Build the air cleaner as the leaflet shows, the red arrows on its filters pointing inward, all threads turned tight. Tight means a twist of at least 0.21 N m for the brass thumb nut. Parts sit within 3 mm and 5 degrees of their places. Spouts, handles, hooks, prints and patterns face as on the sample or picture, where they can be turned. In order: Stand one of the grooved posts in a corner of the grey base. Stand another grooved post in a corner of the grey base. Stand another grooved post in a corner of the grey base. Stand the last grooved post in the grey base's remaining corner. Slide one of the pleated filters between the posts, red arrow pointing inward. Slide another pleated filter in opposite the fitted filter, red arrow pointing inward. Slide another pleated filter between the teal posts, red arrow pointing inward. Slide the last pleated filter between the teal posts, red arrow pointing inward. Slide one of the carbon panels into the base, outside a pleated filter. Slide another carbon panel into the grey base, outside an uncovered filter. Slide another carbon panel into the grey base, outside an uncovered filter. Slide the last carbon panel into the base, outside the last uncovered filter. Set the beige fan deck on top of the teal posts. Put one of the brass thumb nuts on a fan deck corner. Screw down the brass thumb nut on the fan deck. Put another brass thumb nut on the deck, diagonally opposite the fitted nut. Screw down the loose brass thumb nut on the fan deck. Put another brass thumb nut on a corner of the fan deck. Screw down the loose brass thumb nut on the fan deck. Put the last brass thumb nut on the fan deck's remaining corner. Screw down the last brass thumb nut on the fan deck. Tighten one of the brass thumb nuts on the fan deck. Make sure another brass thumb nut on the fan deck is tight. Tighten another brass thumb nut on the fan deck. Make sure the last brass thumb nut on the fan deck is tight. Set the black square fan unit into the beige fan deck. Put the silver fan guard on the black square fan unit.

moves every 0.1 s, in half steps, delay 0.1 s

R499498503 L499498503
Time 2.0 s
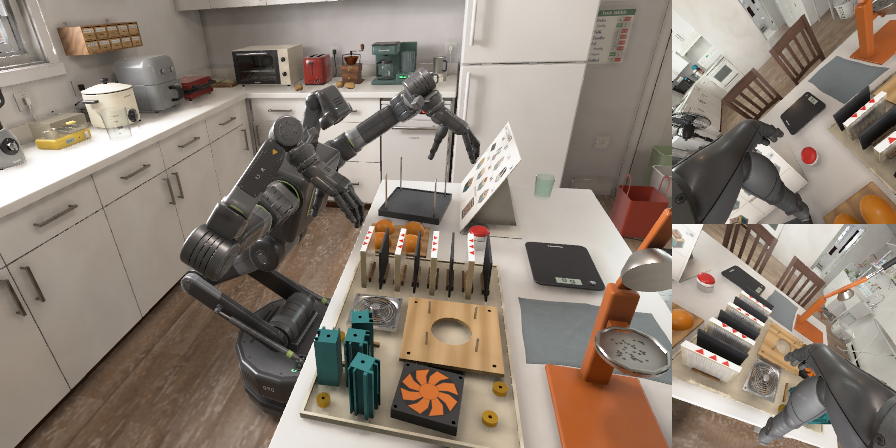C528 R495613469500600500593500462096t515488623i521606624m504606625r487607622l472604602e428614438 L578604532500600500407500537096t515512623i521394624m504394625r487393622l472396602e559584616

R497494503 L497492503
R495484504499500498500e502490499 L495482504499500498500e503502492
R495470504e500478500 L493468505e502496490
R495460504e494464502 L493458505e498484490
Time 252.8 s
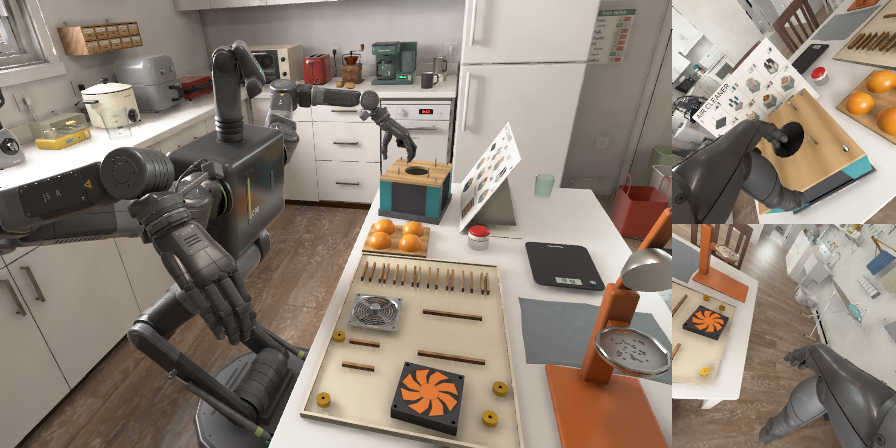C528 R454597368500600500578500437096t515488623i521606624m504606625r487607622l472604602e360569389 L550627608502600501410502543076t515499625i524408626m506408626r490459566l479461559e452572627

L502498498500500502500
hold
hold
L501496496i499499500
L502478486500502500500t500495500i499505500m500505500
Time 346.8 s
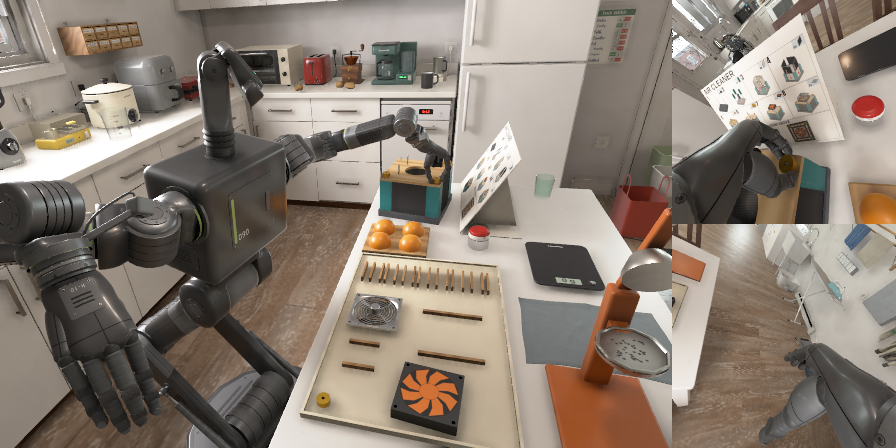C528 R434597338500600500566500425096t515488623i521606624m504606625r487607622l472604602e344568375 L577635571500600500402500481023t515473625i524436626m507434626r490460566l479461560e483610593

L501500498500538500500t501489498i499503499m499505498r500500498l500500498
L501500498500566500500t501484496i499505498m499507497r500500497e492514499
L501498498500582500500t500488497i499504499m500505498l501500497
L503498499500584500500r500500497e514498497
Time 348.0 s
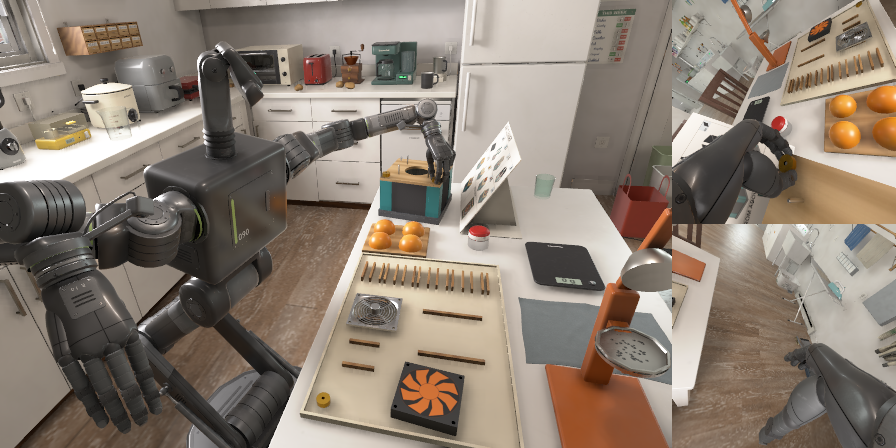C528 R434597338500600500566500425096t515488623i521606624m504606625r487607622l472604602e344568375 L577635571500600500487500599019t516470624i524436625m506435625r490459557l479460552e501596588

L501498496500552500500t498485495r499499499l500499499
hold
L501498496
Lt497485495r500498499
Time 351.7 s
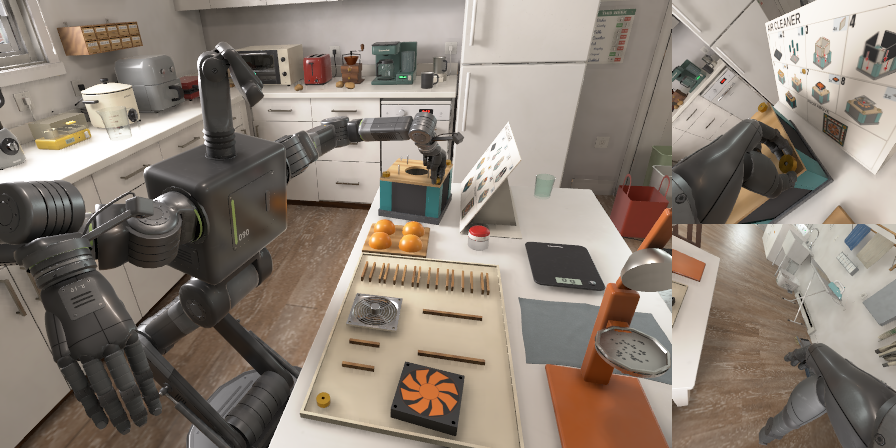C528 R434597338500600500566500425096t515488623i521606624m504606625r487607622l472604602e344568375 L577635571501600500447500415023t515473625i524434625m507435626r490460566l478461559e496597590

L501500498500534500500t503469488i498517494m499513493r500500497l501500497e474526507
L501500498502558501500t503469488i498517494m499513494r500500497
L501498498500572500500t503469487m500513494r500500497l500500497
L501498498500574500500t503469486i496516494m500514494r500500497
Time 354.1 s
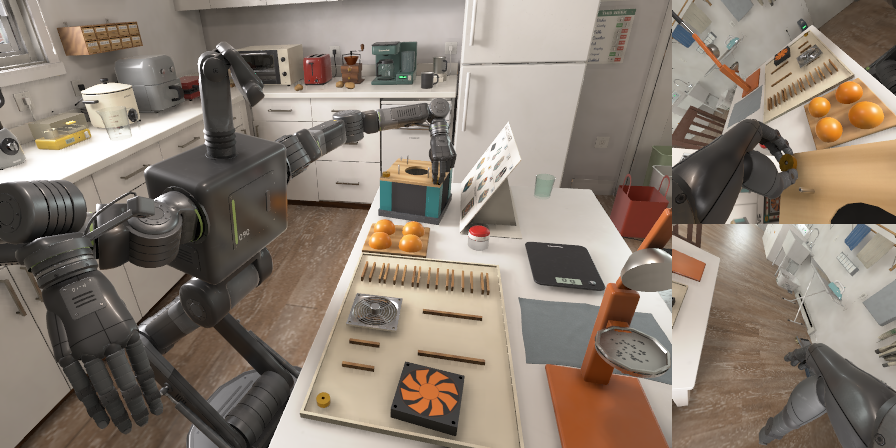C528 R434597339500600500566500425096t515488623i521606624m504606625r487607622l472604602e344568375 L578636571501600500503500600017t518470624i524437625m505438625r490457556l478458551e507591585

Lt497469487
Lt498484495i499509497m501506497
L500498496502498501500t501500500i500500501m500501500
Lt501501500i500499500m500499500
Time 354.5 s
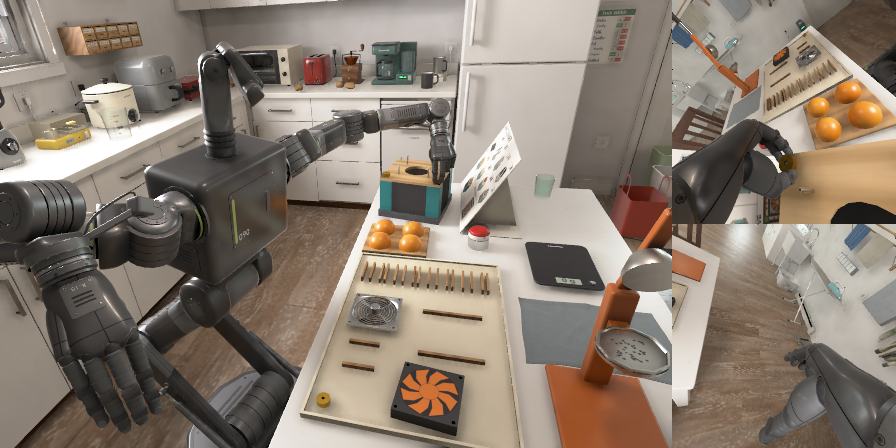C528 R434597339500600500566500425096t515488623i521606624m504606625r487607622l472604602e344568375 L578636571501600500502500600019t517471624i524436626m505437625r490457556l478458551e507591585

L499496497499496502500t500501500i500498500m500498500
L501496498499476502500i500498500m500498500
L501498498500440500500t500501500i500497500m500497500e447544526
L501498498500414500500t499505499i500495499m500494500r500501504l500501501
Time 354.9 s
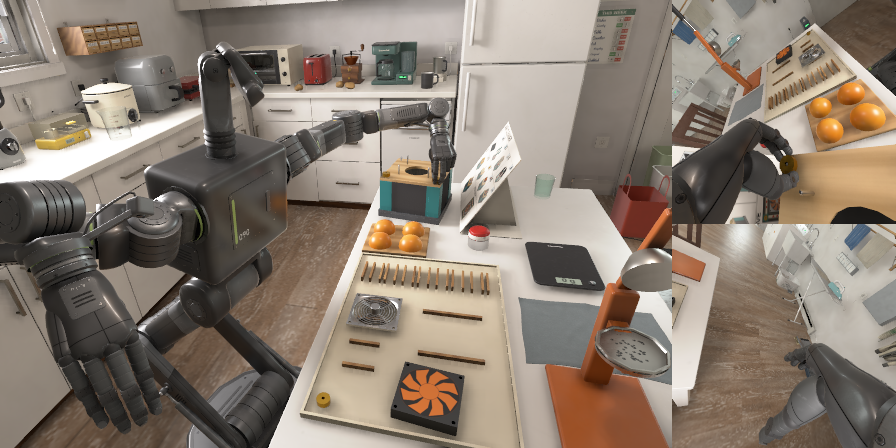C528 R434597338500600500566500425096t515488623i521606624m504606625r487607622l472604602e344568376 L578635571500600500483500599024t517474625i524434626m505435625r490457556l478458551e502595588

L499498497500402500500t498505499m501495500l501502505e418568528
L499498497500400500500t498503500i500497500r500502507l500501504
L501498496500400500500t499500500l500501503
L501500498500400500500r500500503l500500502e442528512
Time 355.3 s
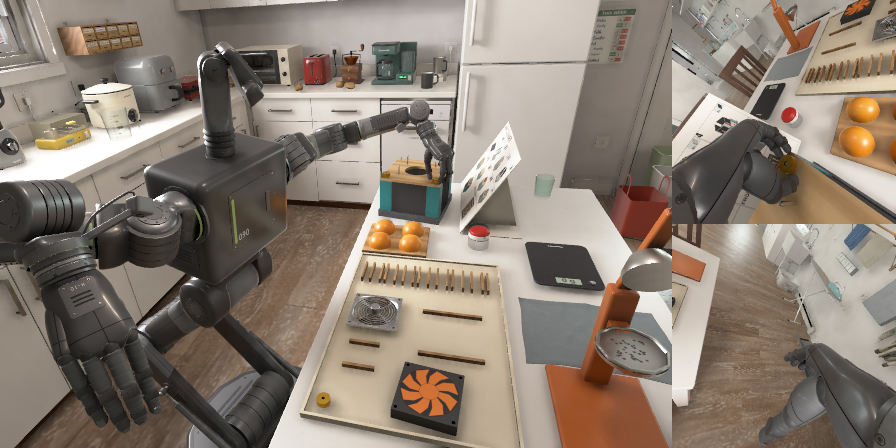C528 R434597339500600500566500425096t515488623i521606624m504606625r487607622l472604602e344568375 L577635571500600501425500566033t515478624i524429625m506430625r490459563l478460555e487606592

L501498496498400499500r500500502
L501498498498400499500r500500502l500500502e473510504
L501498498500402500500
L503498499500400500500l500500502
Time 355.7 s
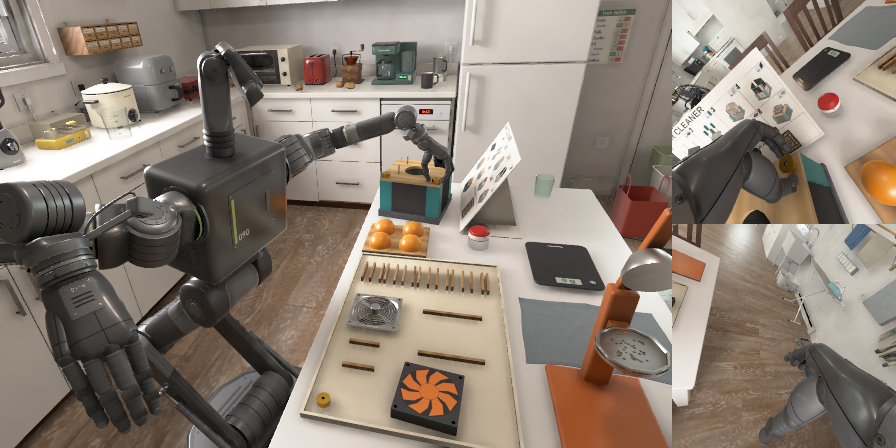C528 R434597338500600500566500425096t515488623i521606624m504606625r487607622l472604602e344568375 L577635571500600500400500502032t516477624i524429625m506430625r490459565l478460558e481608594

L503500497500400500500r500501501e529482496
L503500497500398500500l501500501
L503498499500400500500
L501498498500420500500l501501501
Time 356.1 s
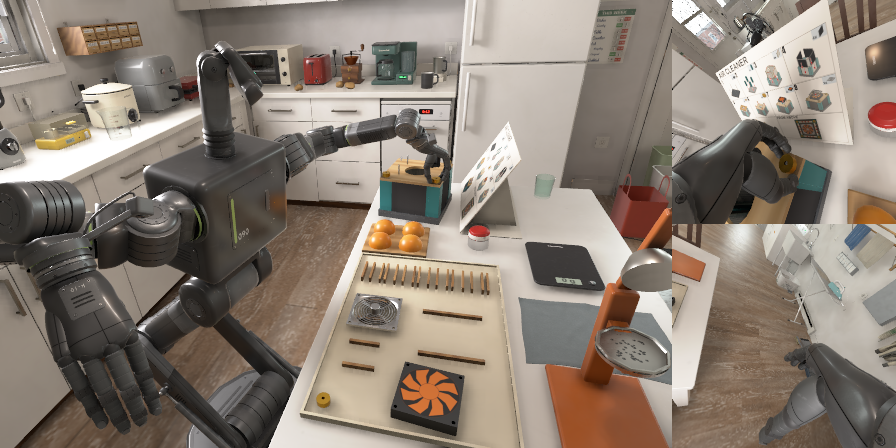C528 R434597338500600500566500425096t515488623i521606624m504606625r487607622l472604602e344568375 L577635571501600500417501445032t516477624i524429625m506430625r490460566l479460559e489602592

L501498498500456500500
hold
hold
hold
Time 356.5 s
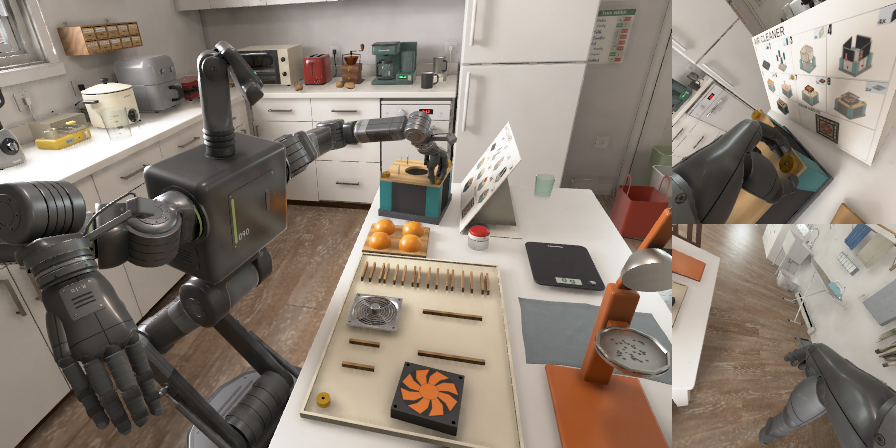C528 R434597338500600500566500425096t515488623i521606624m504606625r487607622l472604602e344568376 L577635571501600500435501424032t516477624i524429625m506430625r490460566l479461560e493599591

L503502499499502502500t499498500i500503500m500502500
Lt499493500i500509500m500508500
L503502499500502500500t500497500i500501499m500502500
L501500498500504500500t501489498i499505499m500505499r500499498l500500499
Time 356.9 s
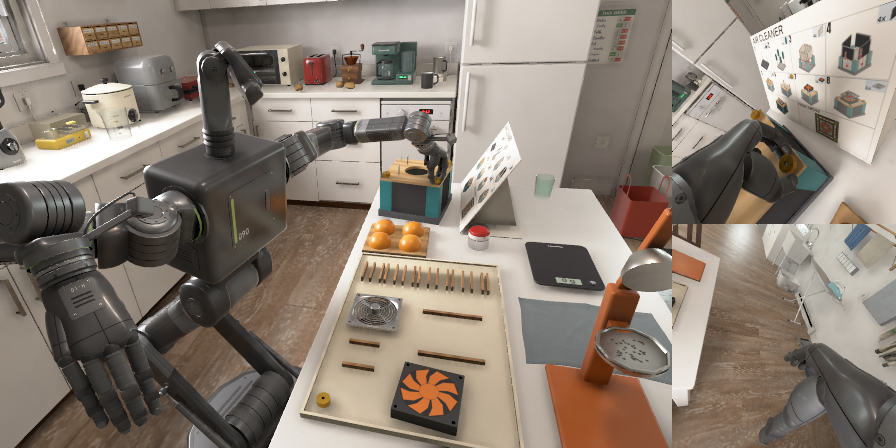C528 R434597338500600500566500425096t515488623i521606624m504606625r487607622l472604602e344568375 L577635571500600500435500424024t515473624i524434626m506434625r490460566l479461560e493599591

L501500498500506500500t503476492i498512496m500511495r500500497l500500497
L501498498500512500500t504463483i497519493m499518492r500500497
L503498499500536500500t504463482i497519493m499518491r500500497l501500497e474522507
L503498499500560500500t504462482i497520493m499518492r500500497l501499497
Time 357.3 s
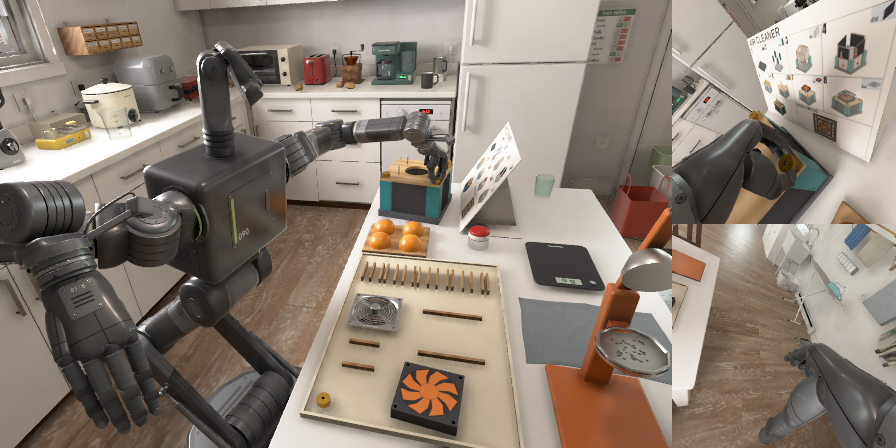C528 R434597338500600500566500425096t515488623i521606624m504606625r487607622l472604602e344568375 L577636571500600500429500429018t516469623i523436625m506436624r490460563l479461557e491601592

L503498499501574498500r500500497
L503498499501576498500r500500497l500500498e457528507
L503498499500578500500t499463481i498521492r500500497l500500498
L503498497500578500500
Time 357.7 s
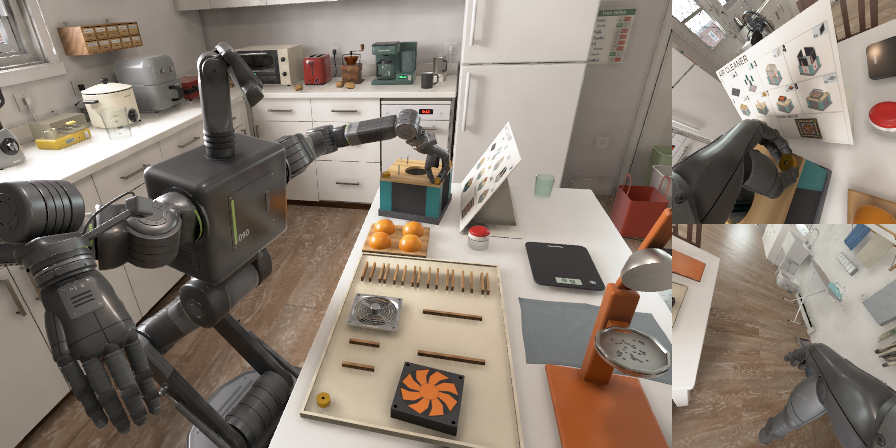C528 R434597338500600500566500425096t515488623i521606624m504606625r487607622l472604602e344568375 L577636571500600500404500471016t522468623i523436625m504438624r490460560l479460554e482606594

L503498497501578498500t495464482r500499498l500499498e487510501
L501498496501574498500
L501498496501558498500t493465482i495519492m501514493
L501498496500540500500r499499499l500499499
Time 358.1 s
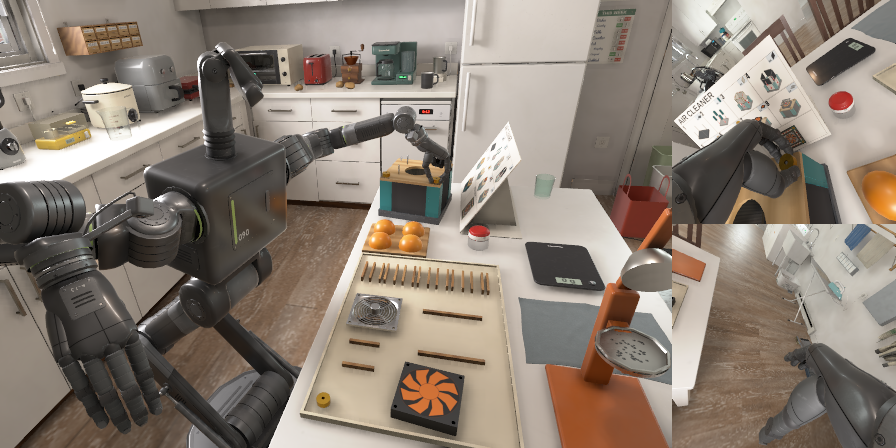C528 R434597339500600500566500425096t515488623i521606624m504606625r487607622l472604602e344568375 L577636571500600500403500522015t523468623i525437625m504439624r491459557l479460552e481607594

L501498498500492500500t491466483m501513494
hold
Lt489466483i499520492r500498499
hold
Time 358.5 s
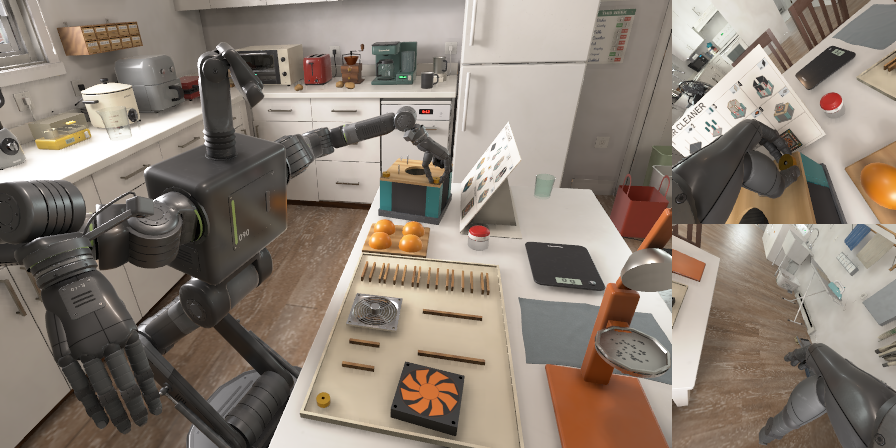C528 R434597338500600500566500425096t515488623i521606624m504606625r487607622l472604602e344568375 L577636571501600499403501522015t522468623i522436625m504439624r490459556l478459551e481607594

Lt489466483m501514493
Lt491475489i498514495m501510495
Lt497492498i499504499m500503499r500501500
Lt500501500i499499500m499500500
Lt500501500i500499500m500499500
Lt499501500i500498500m500498500
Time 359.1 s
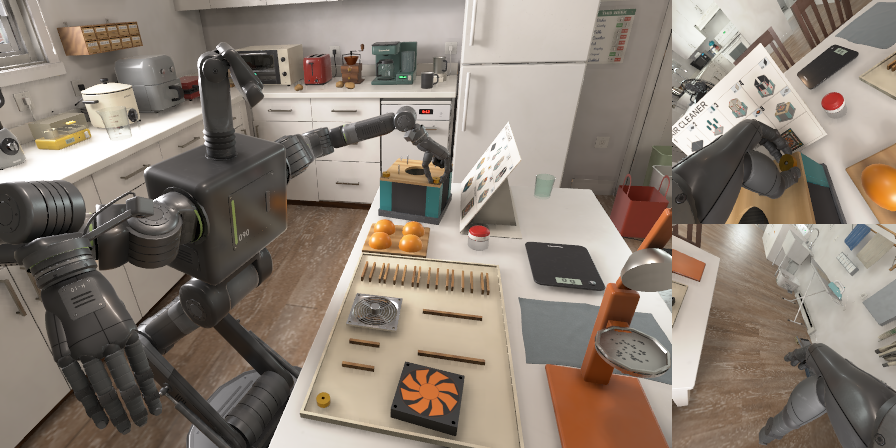C528 R434597338500600500566500425096t515488623i521606624m504606625r487607622l472604602e344568375 L577636571501600500403501522019t523471624i523435625m504437624r490458556l478459551e481607594

Lt499501500i500498500m500497500
Lt497507500i500494500m500493500r500500502l500501501
Lt494512500i500492500m501490500r500503503l500501503
Lt493510500i500494500m501492501r500501506l500501503
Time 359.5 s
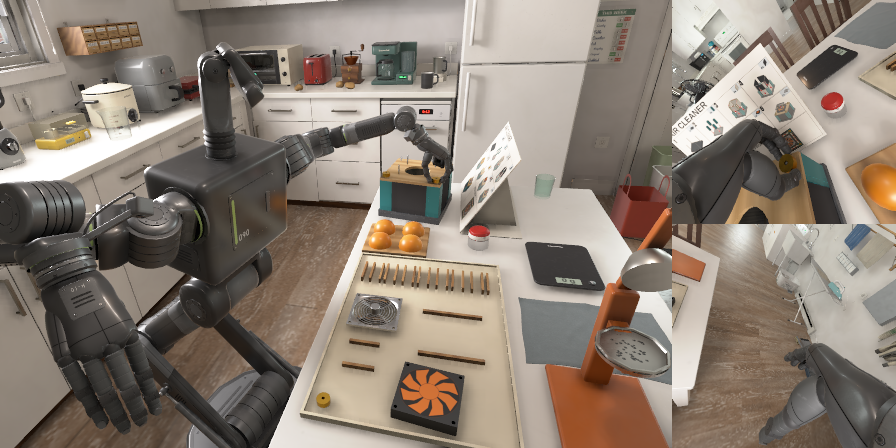C528 R434597338500600500566500425096t515488623i521606624m504606625r487607622l472604602e344568375 L577636571501600500403501523032t520477624i523429625m505430624r490459558l478460552e481607594

Lt495504501m501496501r500501504l501501506
Lr500500503
Lm501499500r500500502l500500503
L501498498t499499500r500500502l500500502
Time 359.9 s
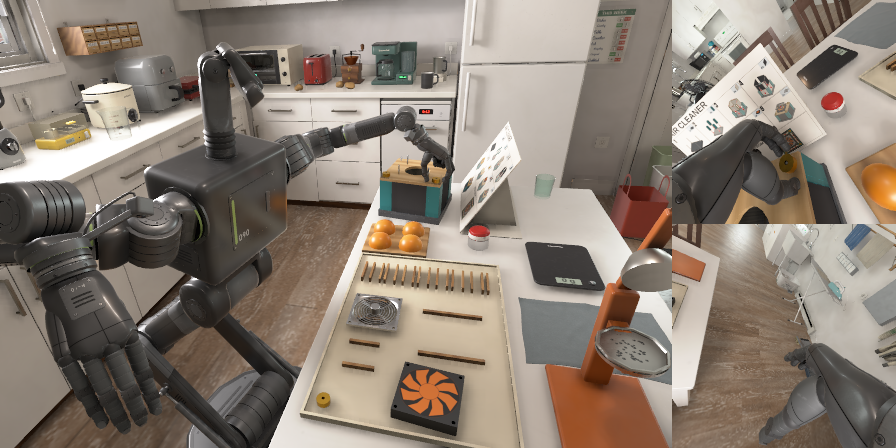C528 R434597338500600500566500425096t515488623i521606624m504606625r487607622l472604602e344568375 L577636571501600499403501522040t516481625i523426625m506426625r490460563l478460558e481607594

Lr500500502
L501492498r500500502
L501468498r500500502e510502497
L502444490
L499434463
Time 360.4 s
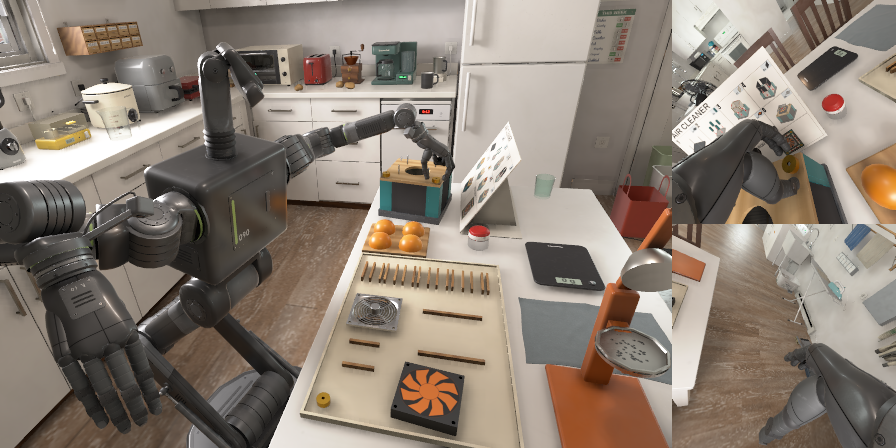C528 R434597338500600500566500425096t515488623i521606624m504606625r487607622l472604602e344568375 L577630571501600499403501522040t515481625i523426625m506425625r490460566l479461559e482607594

L492444432
L489466403502504501500
L484488386502506501500e526486495
L483504379499508502500e526488495
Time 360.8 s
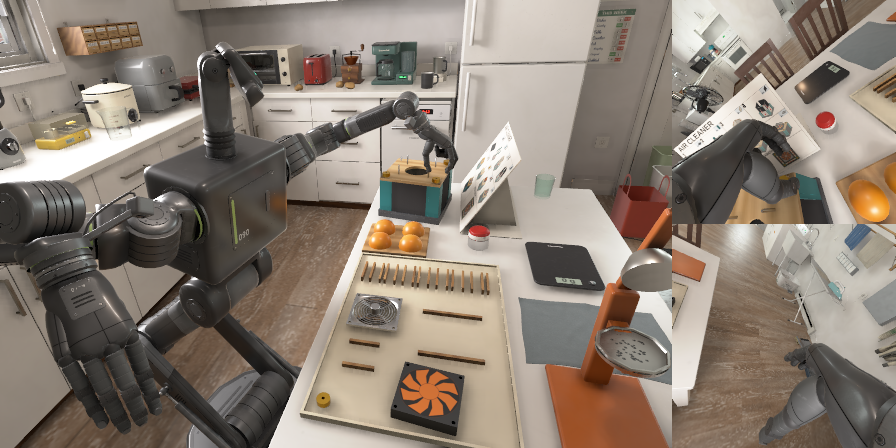C528 R434597338500600500566500425096t515488623i521606624m504606625r487607622l472604602e344568375 L574623551501600500403501525040t515481625i523426625m506425625r490460566l479461559e487603593

L479512382499510502500e529490492
L477516384500510500500
L475516383500510500500
L472518384499510502500
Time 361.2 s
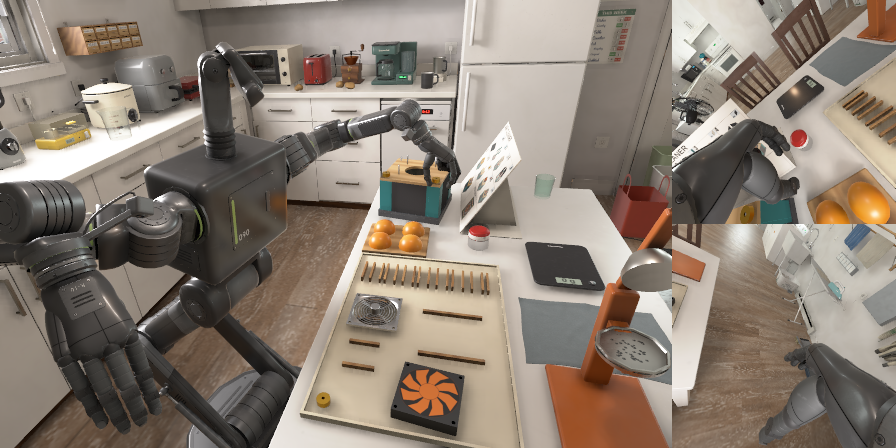C528 R434597338500600500566500425096t515488623i521606624m504606625r487607622l472604602e344568375 L570625530501600500405500531040t515481625i523426625m506425625r490460566l479461559e494599591

L471516383499512502500
L468516384498512499500
L465516385498510499500
L463516387500510500500
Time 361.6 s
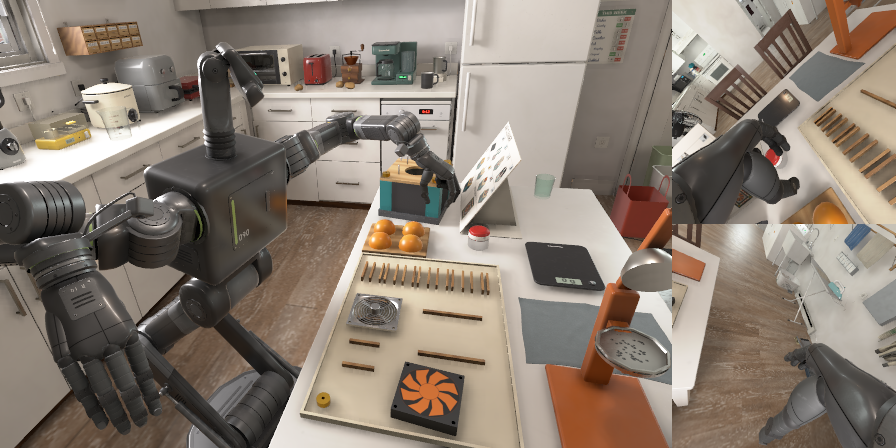C528 R434597338500600500566500425096t515488623i521606624m504606625r487607622l472604602e344568375 L562629504500600500408500539040t515481625i523426625m506425625r490460566l479461559e505592586

L462516388500510500500
L459518390500510500500
Re499500502 L455518390499510502500e576456431
L454516392499510502500e575452418
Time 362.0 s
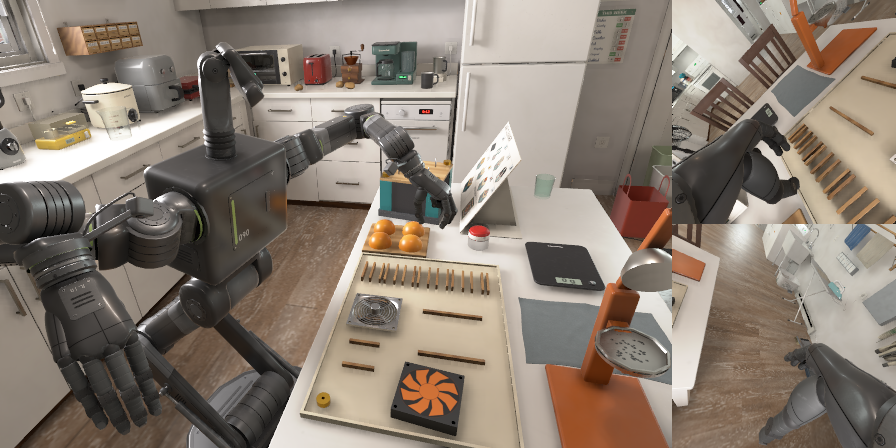C528 R434597338500600500566500425096t515488623i521606624m504606625r487607622l472604602e344568376 L555633485500600500410500544040t515481625i523426625m506425625r490460566l479461559e521584574

L452514393500512500500
L449516394500512500500
L446516395498510499500
L444516396497510501500e557476383
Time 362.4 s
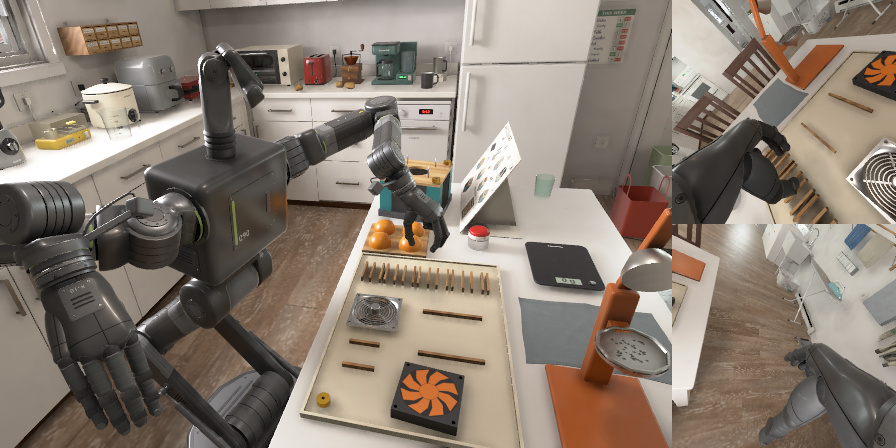C528 R434597338500600500566500425096t515488623i521606624m504606625r487607622l472604602e344568376 L544636463500600501414500551040t515481625i523426625m506425625r490460566l479461559e535577553

L441516398499510502500e546476376
L439516399500510500500
L437516402500510500500
L436518406499512502500e517498375
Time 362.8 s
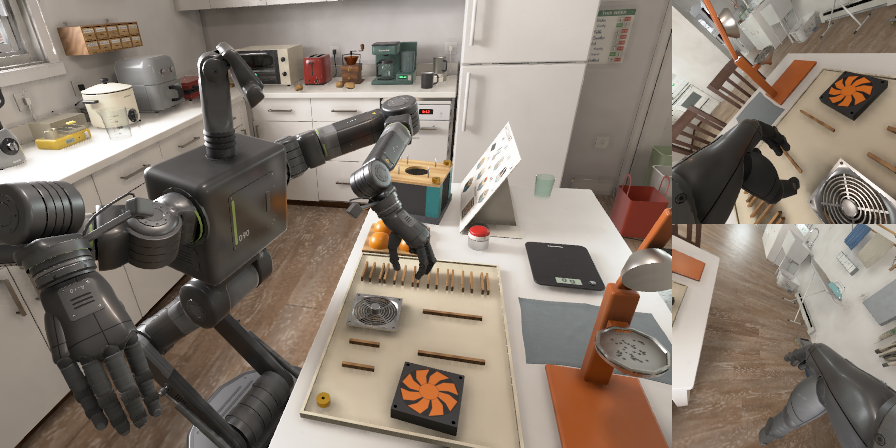C528 R434598338500600500566500425096t515488623i521606624m504606625r487607622l472604602e344568376 L530640440500600501418500558040t515481625i523426625m506425625r490460566l479461559e543574527

L434516405499512502500e505500371
L431516407498510499500e499504375
L428516410498510499500e489510375
L425514411498510499500e480510381
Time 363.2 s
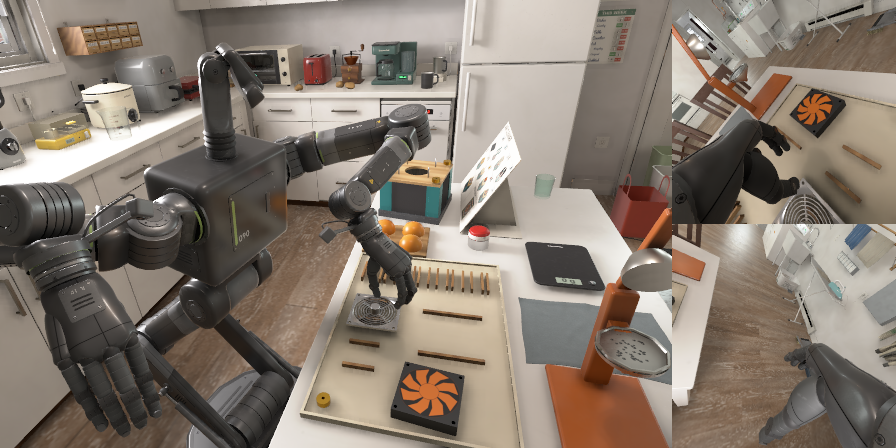C528 R434598338500600500566500425096t515488623i521606624m504606625r487607622l472604602e344568376 L517643423500600500423500563040t515481625i523426625m506425625r490460566l479461559e543574501

L427514413500510500500e472512386
L422518414499510502500e463518387
L422518414499510502500e456518393
L421522417500508500500e450530397
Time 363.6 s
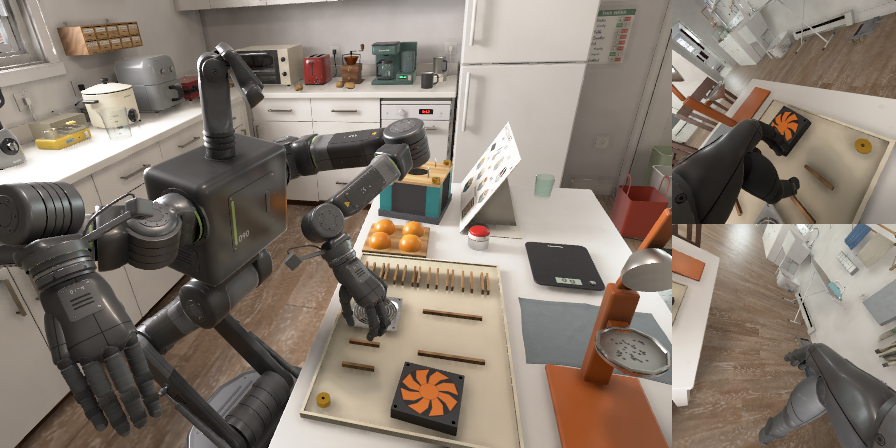C528 R434598338500600500566500425096t515488623i521606624m504606625r487607622l472604602e344568376 L501647405499600501427499568040t515481625i523426625m506425625r490460566l479461559e536577478

L421524422498506499500e449562405
L426534430498504499500e455596422
L440540444e459610441
L466542467e471594469
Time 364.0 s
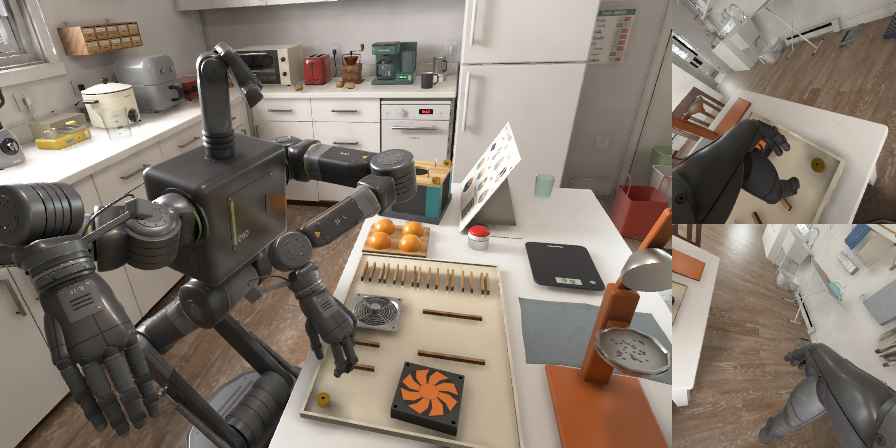C528 R434598338500600500566500425096t515488623i521606624m504606625r487607622l472604602e344568376 L487653390500600501429499571040t515481625i523426625m506425625r490460566l479461559e527593462

L485538488e485570490
L498522499e496538500
hold
hold
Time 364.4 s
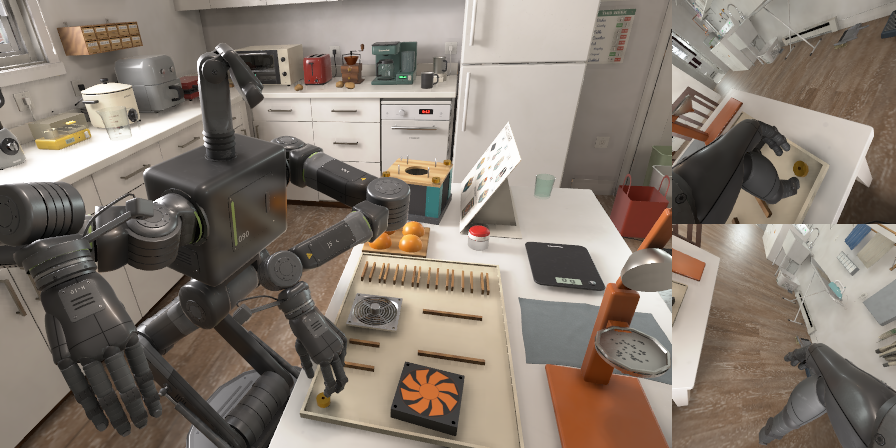C528 R434597338500600500566500425096t515488623i521606624m504606625r487607622l472604602e344568376 L485659388500600500429500571040t515481625i523426625m506425625r490460566l479461559e525603461

hold
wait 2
L502500505
hold
hold
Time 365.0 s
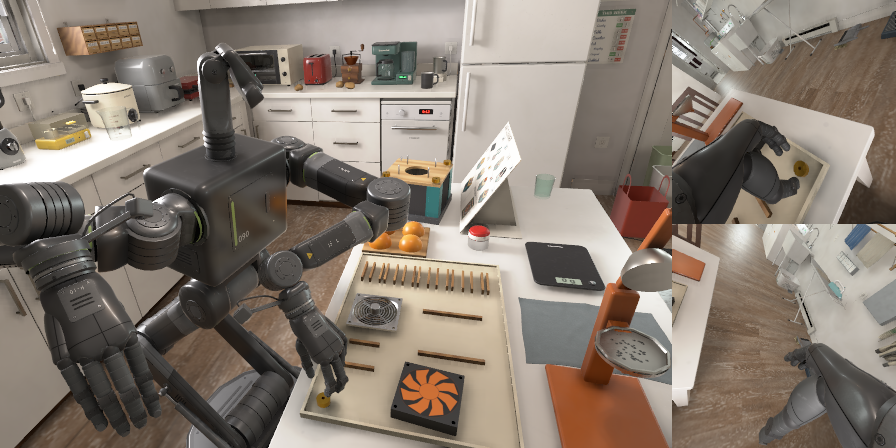C528 R434597338500600500566500425096t515488623i521606624m504606625r487607622l472604602e344568376 L485659389500600500429500571040t515481625i523426625m506425625r490460566l479461559e525603461

hold
L502516501499502502500t500498500e499524504
L504534501t500494499i500502500m500503499r500500499e496548509
L505546504t500499500i501501500m500502500r500500501e493564512
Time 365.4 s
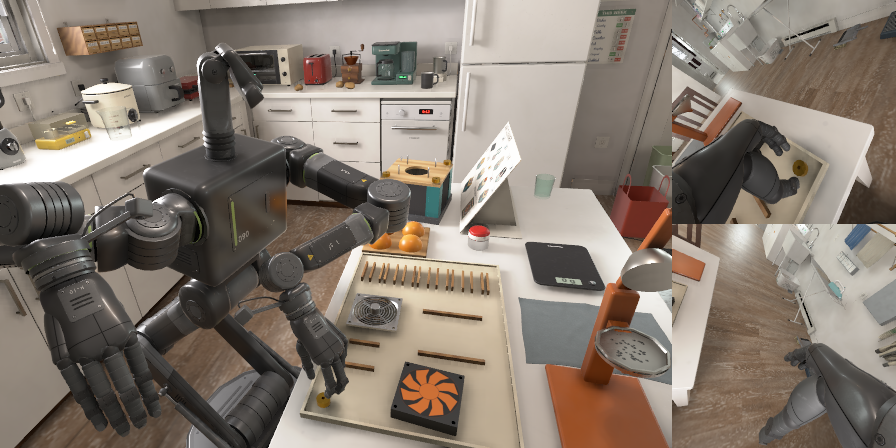C528 R434598338500600500566500425096t515488623i521606624m504606625r487607622l472604602e344568376 L485662389499600500430499571037t515479624i523426625m506426625r490460566l479461559e525608462

L503544503e487562510
L501538503r500500501e488552508
L500530500e489538506
Le492522503
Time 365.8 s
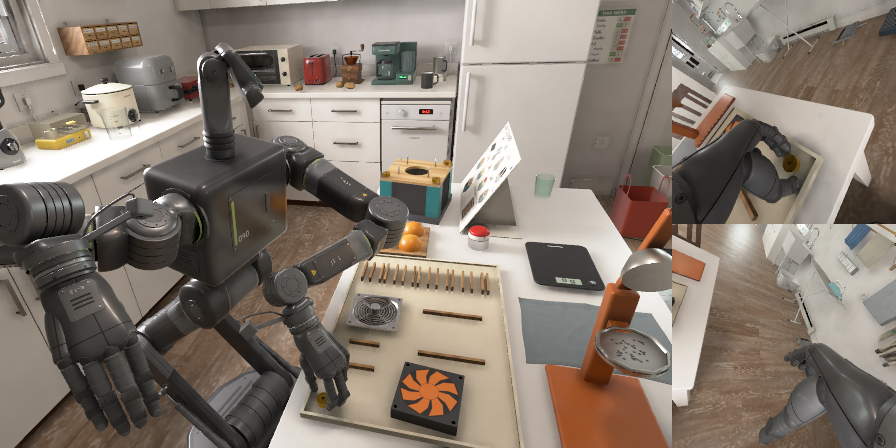C528 R434598338500600500566500425096t515488623i521606624m504606625r487607622l472604602e344568376 L485670389499600500430499571037t515479625i524427625m506427625r490460567l479461559e523618464

L501504503
hold
hold
hold
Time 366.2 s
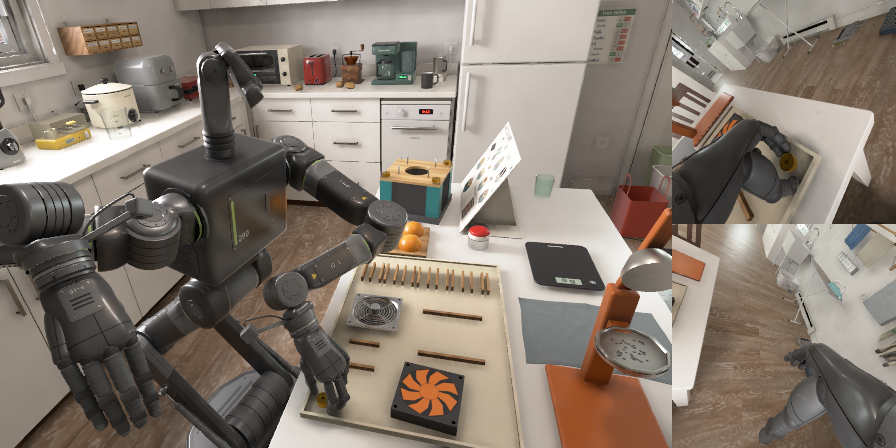C528 R434598338500600500566500425096t515488623i521606624m504606625r487607622l472604602e344568376 L485671389499600500430499571037t515479625i524427625m506427625r490460567l479461559e523619465

Lt500496500i500503500m500503500
Lt500494500i500505500m500505500
Lm500505500
Lt500495500i500505500m500505500
Lt500495500i500505500m500505500
Lt500495500i500505500m500505500
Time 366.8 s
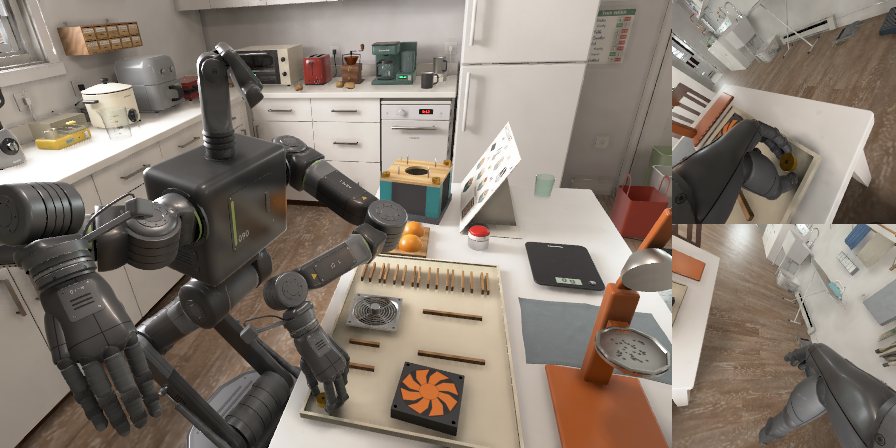C528 R434598338500600500566500425096t515488623i521606624m504606625r487607622l472604602e344568376 L485671389499600500430499571024t515473625i524433625m506434625r490460567l479461559e523619465

Lt500500499i499500500m500502500
Lt500494498i499502499m500502499r500500499
L502500501t501488497i499505499m500504498r500500497l500500498
Lt501484496i499507498m500506497l501500497
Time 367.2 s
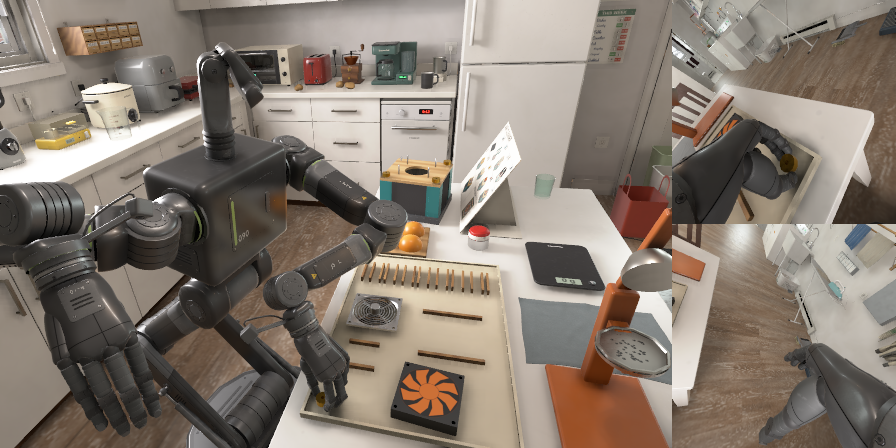C528 R434598338500600500566500425096t515488623i521606624m504606625r487607622l472604602e344568376 L485671389499600500430499571021t515471624i524434625m506436625r490460565l479461559e523619465

L502494501i499507498r500500497
L500474500i499508498m500507497r500500497l501499498e494510498
L503448503r500500497l500500498e498506499
L516428519r500500497l500500498e518476509
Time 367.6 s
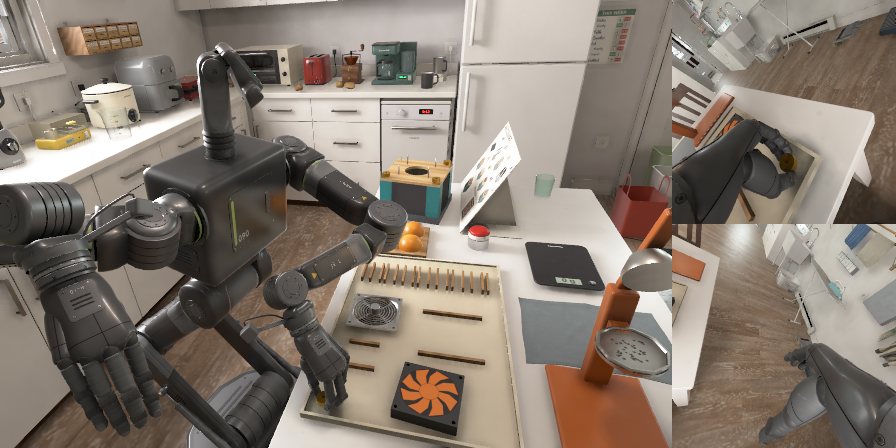C528 R434598338500600500566500425096t515488623i521606624m504606625r487607622l472604602e344568376 L485668389499600500430500571020t515471624i524435625m506436625r490460562l479460556e523620465

L533420537e538452523
L551426556r500500497l500499498e549454545
L563440570e554468564
L569450576e554474577
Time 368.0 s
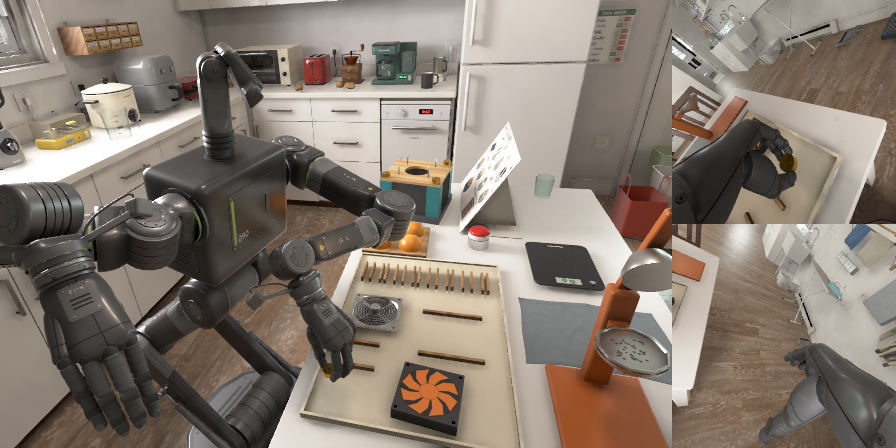C528 R434598338500600500566500425096t515488623i521606624m504606625r487607622l472604602e344568376 L494652399499600500430500571020t515471624i524435625m506436625r491460558l479459553e532612474

L571456577r500499499l500499498e548476585
L573458578e543476592
L571460577501500498500e537476596
L572462580r499499499e532476600
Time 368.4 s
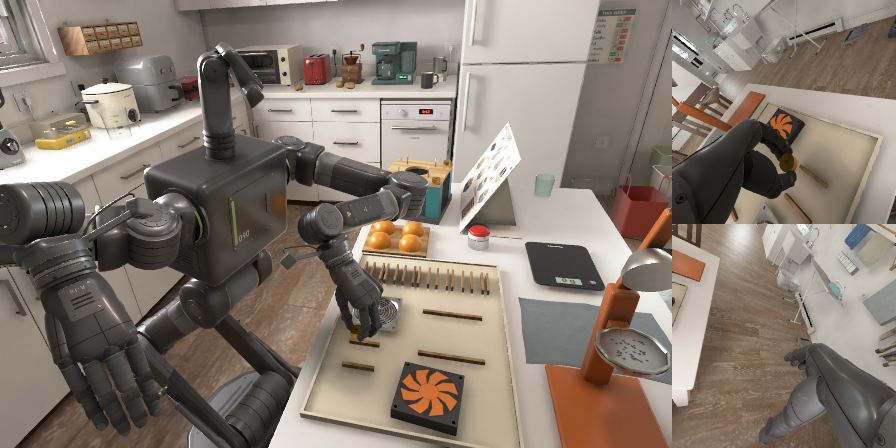C528 R434597338500600500566500425096t515488623i521606624m504606625r487607622l472604602e344568376 L507644412499600500430500571020t515471624i524435625m506436625r491459557l478459551e542607493

L572460580e525476606
L572462580e517478610
L572460580t502485496r500498499e509476613
L572462580e501476612
